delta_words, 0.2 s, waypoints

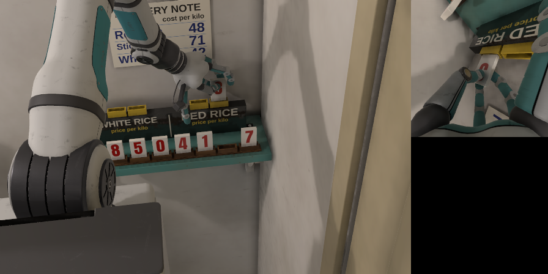R -6 747 1161, 60 71 36, -27 -24 93, 21, tips 0 2 142, 111 -36 130, 15 22 150, -16 22 151, -37 -12 146. Camera 898, -3 62 79, 100 5 0

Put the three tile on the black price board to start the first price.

R right 1 down 8 away 1 close 14t500503497i500500500m496491496r503492497l500500500
